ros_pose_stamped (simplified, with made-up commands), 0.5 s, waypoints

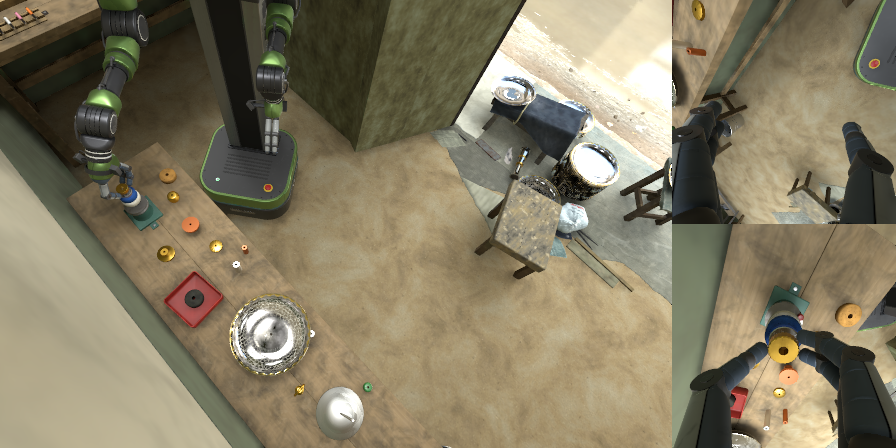R 615 -154 183, 0 0 -100, -99 12 0, 32, tips 0 -26 146, 12 22 146, -12 23 146. L 329 246 158, 43 4 -90, -90 -9 -43, 126, tips 0 75 145, 12 -74 147, -12 -74 147. Base. Camera 1081 471 1226, -41 2 -91, -14 99 9
right_pose: {position: {x: 0.6151, y: -0.1535, z: 0.1825}, orientation: {x: 0.663, y: -0.748, z: 0.001, w: 0.001}}
right_gripper: {position: 0.0316}
right_thumb: {thumb_x: 0.0000, thumb_y: -0.0263, thumb_z: 0.1458}
right_index: {index_x: 0.0115, index_y: 0.0219, index_z: 0.1464}
right_middle: {middle_x: -0.0115, middle_y: 0.0231, middle_z: 0.1462}
left_pose: {position: {x: 0.3287, y: 0.2456, z: 0.1576}, orientation: {x: -0.723, y: 0.655, z: -0.149, w: 0.164}}
left_gripper: {position: 0.1261}
left_thumb: {thumb_x: 0.0000, thumb_y: 0.0752, thumb_z: 0.1454}
left_index: {index_x: 0.0115, index_y: -0.0741, index_z: 0.1465}
left_middle: {middle_x: -0.0115, middle_y: -0.0741, middle_z: 0.1465}
base: {forward: 0.0000, left: 0.0000, turn_left: 0.000}

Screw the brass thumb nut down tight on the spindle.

right_pose: {position: {x: 0.6152, y: -0.1538, z: 0.1819}, orientation: {x: 0.238, y: -0.971, z: -0.001, w: 0.000}}
right_gripper: {position: 0.0094}
right_thumb: {thumb_x: 0.0000, thumb_y: 0.0018, thumb_z: 0.1340}
right_index: {index_x: 0.0115, index_y: 0.0031, index_z: 0.1397}
right_middle: {middle_x: -0.0115, middle_y: 0.0046, middle_z: 0.1403}
left_pose: {position: {x: 0.3287, y: 0.2460, z: 0.1575}, orientation: {x: -0.723, y: 0.655, z: -0.150, w: 0.164}}
base: {forward: 0.0000, left: 0.0001, turn_left: 0.000}
